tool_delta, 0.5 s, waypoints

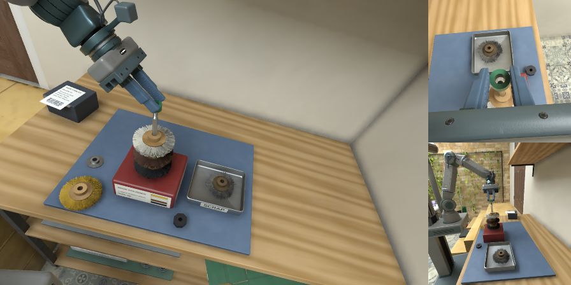R -60 292 384, 73 67 -12, -16 0 -99, 25. Camera 605, 16 70 70, 98 -22 0

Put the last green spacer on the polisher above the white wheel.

R478499520500500500475
